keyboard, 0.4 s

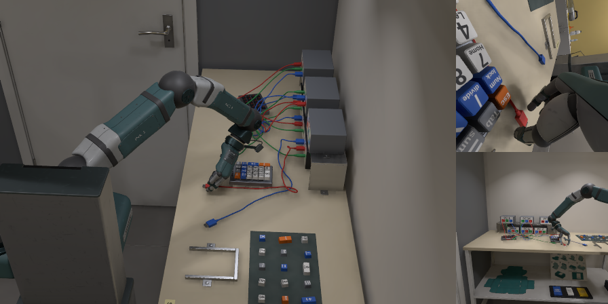R -51 1165 1386, -56 83 10, -17 0 -99, 20, tips 16 22 125, 16 71 126, 6 44 74. Base. Camera 1184, 0 60 80, 100 0 0

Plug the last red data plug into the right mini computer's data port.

> f4 x6 thumb 0 7 0 index -1 -6 0
